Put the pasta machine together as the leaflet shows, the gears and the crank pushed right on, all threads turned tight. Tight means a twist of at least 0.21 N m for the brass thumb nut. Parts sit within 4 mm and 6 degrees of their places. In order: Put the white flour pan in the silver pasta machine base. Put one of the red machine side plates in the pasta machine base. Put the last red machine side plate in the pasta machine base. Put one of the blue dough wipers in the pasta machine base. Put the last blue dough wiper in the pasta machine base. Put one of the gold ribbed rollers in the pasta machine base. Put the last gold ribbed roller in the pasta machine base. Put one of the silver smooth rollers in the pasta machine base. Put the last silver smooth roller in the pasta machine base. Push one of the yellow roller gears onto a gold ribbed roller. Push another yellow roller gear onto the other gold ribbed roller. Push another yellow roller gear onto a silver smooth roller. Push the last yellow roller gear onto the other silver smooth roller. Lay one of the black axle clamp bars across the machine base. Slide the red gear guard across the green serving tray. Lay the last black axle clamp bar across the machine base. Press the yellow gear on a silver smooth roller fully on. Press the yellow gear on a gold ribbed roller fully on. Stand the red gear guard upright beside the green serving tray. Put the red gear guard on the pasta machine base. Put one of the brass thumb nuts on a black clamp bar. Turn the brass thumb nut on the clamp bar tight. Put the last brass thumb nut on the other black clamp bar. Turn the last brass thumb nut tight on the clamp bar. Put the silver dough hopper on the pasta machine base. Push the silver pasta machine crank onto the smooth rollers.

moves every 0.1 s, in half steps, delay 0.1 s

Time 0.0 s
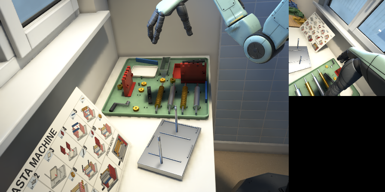C536 R513598475500600500403500477115t519487648i527625649m505626650r484626645e584599441

hold
R493500495
R483500484500496500500
R460500466500492500500
R436500446500488500500
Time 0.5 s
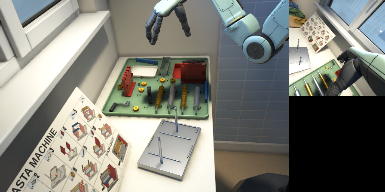C536 R510598473500600500403500475115t519487648i527625649m505626650r484626645e583599441

R419500428500486500500
R411500416500484500500
R412500408499480502500
R417498403499480502500
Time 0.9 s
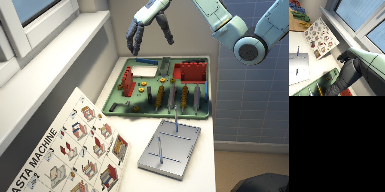C536 R492598456501600500407501464115t519487648i527625649m505626650r484626645e574597437

R423498399499478502500
R429498393499476502500
R439500386499476502500
R448500384499476502500
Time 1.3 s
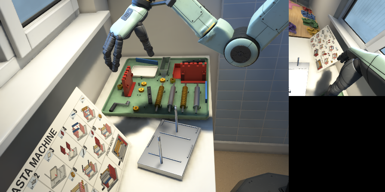C536 R474598430501600500416501447115t519487648i527625649m505626650r484626645e560592427

R465500380499474502500
R479498377498474504500
R497498376498474504500
R514500376499472502500
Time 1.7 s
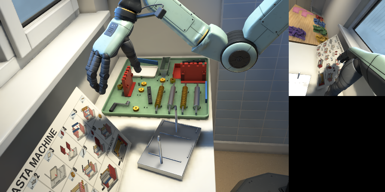C536 R469598406500600501426501433115t519487648i527625649m505626650r484626645e556591419

R530500378498472499500
R544498382498474499500
R557500387497474501500
R569500394497476501500
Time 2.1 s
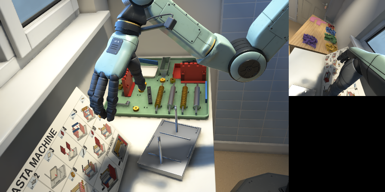C536 R476598379500600501442501419115t519487648i527625649m505626650r484626645e557592408

R580500401498478499500
R586500406498478499500
R590500412498478499500
R595500416499480497500
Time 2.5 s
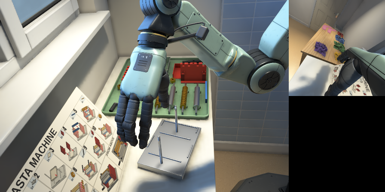C536 R494598358499600500457500410115t519487648i527625649m505626650r484626645e565597400

R596500425499482497500
R590500433498484499500
R571500449498488499500
R545500469499492497500
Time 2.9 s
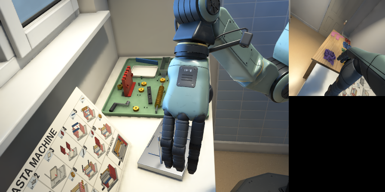C536 R514598341499600500469500405115t519487648i527625649m505626650r484626645e575601394

R523500486
hold
R500500500
hold
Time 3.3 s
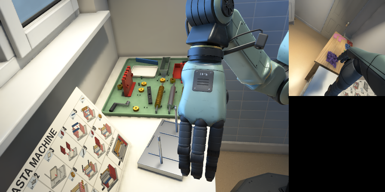C536 R519598338500600500471500404115t519487648i527625649m505626650r484626645e578602392

hold
B495500500
B484500500
B470500500
B460500500
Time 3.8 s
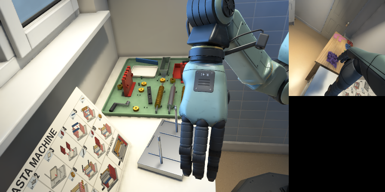C536 R522598339501600500471500404115t519487648i527625649m505626650r484626645e584602394

B456500500
B460500500
B470500500
B485500500
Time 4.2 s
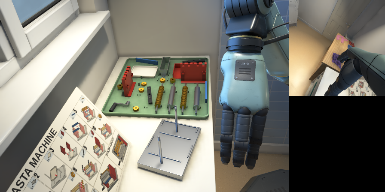C536 R541597343500600500471500404115t519487648i527625649m505626650r484626645e598602397

B497500498
B501500494
B501500488
B500500481
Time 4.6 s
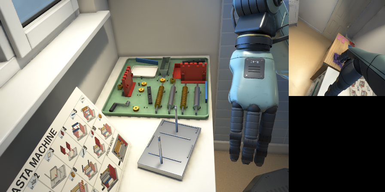C536 R542598345500600500470500404115t519487648i527625649m505626650r484626645e602602398

B500500475
B500500469
R497502501 B500500464
R495502502 B500500460
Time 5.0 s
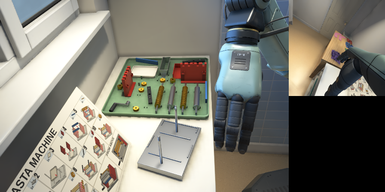C536 R537598355500600500462500407115t519487648i527625649m505626650r484626645e600602404

B500500455
B500500451
B500500447
B500500443
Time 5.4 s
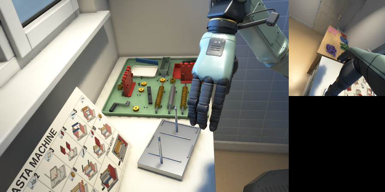C536 R530598371500600500451500413115t519487648i527625649m505626650r484626645e599602411

B500500440
B500500437
B500500435
B500500434
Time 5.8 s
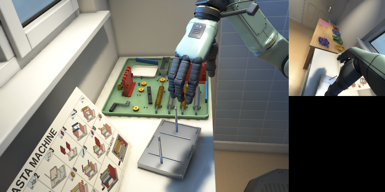C536 R523598395500600500436500423115t519487648i527625649m505626650r484626645e599602422

B500500433
B500500432
B500500432
B500500432
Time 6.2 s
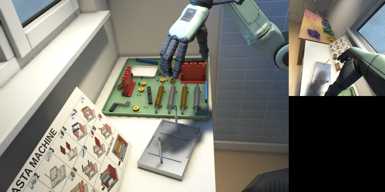C536 R521598424500600500421500438115t519487648i527625649m505626650r484626645e601602434

B500500433
B500500435
B500500437
B500500439
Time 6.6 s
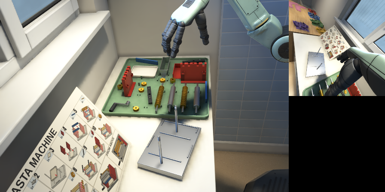C536 R526598452500600500410500456115t519487648i527625649m505626650r484626645e605602445

B500500442
B500500446
B500500449
B500500453
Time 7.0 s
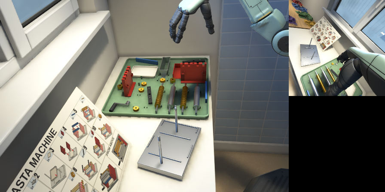C536 R534598475500600500404500473115t519487648i527625649m505626650r484626645e611602454

B500500458
B500500464
B500500469
B500500474
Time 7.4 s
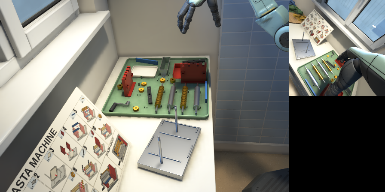C536 R543598491500600500401500486115t519487648i527625649m505626650r484626645e616602460

R499500497 B500500479
B500500485
B500500491
B501500497
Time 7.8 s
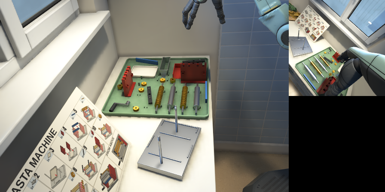C536 R548598499500600500400500492115t519487648i527625649m505626650r484626645e619602463

B508500500
B520500501
B533500501
R494504508 B543500501
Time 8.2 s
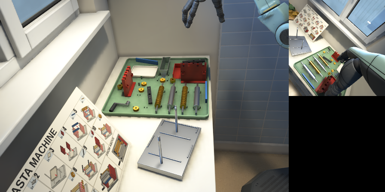C536 R547597502499600500400499493115t519487648i527625649m505626650r484626645e617602466

B549500500
B552500500
B551500500
B546500501
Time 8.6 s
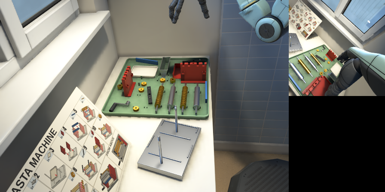C536 R534598520500600500400500493115t519487648i527625649m505626650r484626645e606602484

B537500501
B526500500
B513500500
hold
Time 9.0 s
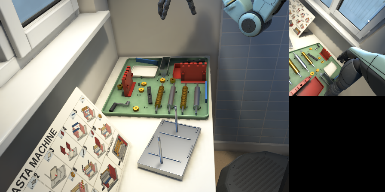C536 R524598534500600499400500493115t519487648i527625649m505626650r484626645e596602498

hold
hold
hold
hold
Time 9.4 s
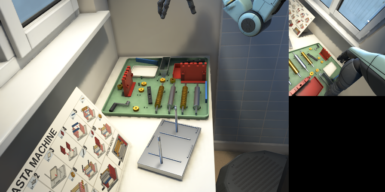C536 R525597534500600500400500493115t519487648i527625649m505626650r484626645e596602498

hold
hold
hold
hold
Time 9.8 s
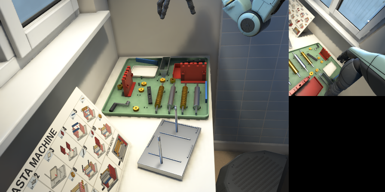C536 R524598534500600500400500493115t519487648i527625649m505626650r484626645e596602498

Ri501500500m501500500r500488501
Ri502500500m502500500r500451492
Ri503500500m502500500r501430465
Rm502500500r503440438
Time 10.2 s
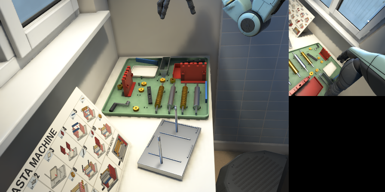C536 R524598534500600500400500493115t519487648i528625649m506626650r484608646e596602498

Rr502471444
hold
Rr501500491
Ri500499500r500500498
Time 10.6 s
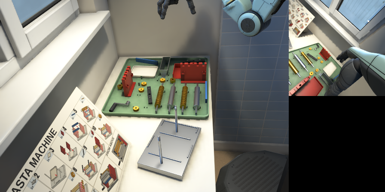C536 R524598534500600500400500493115t520487647i530625649m508626650r486548582e596602498

R497504501500504500500t500504501i500495501m500496500
R493510501500510500500t500505501m500495500
R486522503500520500500m500495500
R478536506500532500500t500505501i500498500m500499500r500500499
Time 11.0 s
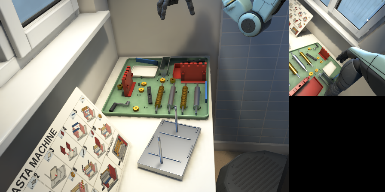C536 R524599534500600500400500496112t520490648i530621650m508623650r486548580e596603497

R471546508500542500500t500501500i501500500m500499500
R467552508502548501500
R465556507502550501500i500501500
R464556509502552501500t500499500r500500501
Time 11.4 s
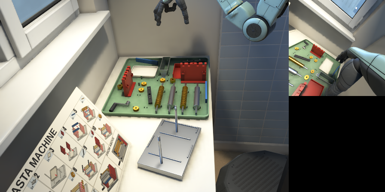C536 R518608536500600499404500526108t520493649i531620650m508621650r486548579e599605490

R463556511502552501500
R461558510504552502500
R462558508504552502500
R462556508502552501500
